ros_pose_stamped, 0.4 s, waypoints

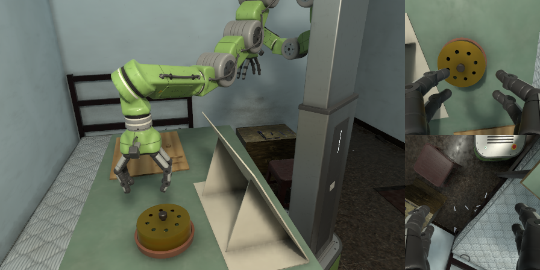R 439 -252 235, 0 0 -100, 0 100 0, 126, tips 18 -74 147, 18 74 147, -18 74 147, -18 -74 147. L 12 752 175, -1 1 -100, 71 71 0, 70, tips 18 43 147, 18 -43 146, -18 -42 146, -18 42 146. Base. Camera -524 1078 554, 66 -65 -39, -71 -70 -3
right_pose: {position: {x: 0.4392, y: -0.2518, z: 0.2347}, orientation: {x: 0.000, y: -1.000, z: 0.001, w: 0.001}}
right_gripper: {position: 0.1261}
right_thumb: {thumb_x: 0.0184, thumb_y: -0.0738, thumb_z: 0.1467}
right_index: {index_x: 0.0184, index_y: 0.0737, index_z: 0.1467}
right_middle: {middle_x: -0.0184, middle_y: 0.0737, middle_z: 0.1467}
right_ring: {ring_x: -0.0184, ring_y: -0.0736, ring_z: 0.1467}
left_pose: {position: {x: 0.0119, y: 0.7519, z: 0.1748}, orientation: {x: -0.383, y: -0.924, z: -0.002, w: 0.005}}
left_gripper: {position: 0.0700}
left_thumb: {thumb_x: 0.0183, thumb_y: 0.0433, thumb_z: 0.1467}
left_index: {index_x: 0.0184, index_y: -0.0428, index_z: 0.1464}
left_middle: {middle_x: -0.0184, middle_y: -0.0420, middle_z: 0.1464}
left_ring: {ring_x: -0.0184, ring_y: 0.0420, ring_z: 0.1462}
base: {forward: 0.0000, left: 0.0000, turn_left: 0.000}

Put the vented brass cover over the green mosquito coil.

right_pose: {position: {x: 0.4393, y: -0.2519, z: 0.2346}, orientation: {x: 0.000, y: -1.000, z: 0.000, w: 0.001}}
left_pose: {position: {x: 0.0339, y: 0.7602, z: 0.2028}, orientation: {x: -0.383, y: -0.924, z: 0.001, w: 0.003}}
left_gripper: {position: 0.0705}
left_thumb: {thumb_x: 0.0183, thumb_y: 0.0439, thumb_z: 0.1466}
left_index: {index_x: 0.0184, index_y: -0.0432, index_z: 0.1464}
left_middle: {middle_x: -0.0184, middle_y: -0.0423, middle_z: 0.1463}
left_ring: {ring_x: -0.0184, ring_y: 0.0424, ring_z: 0.1462}
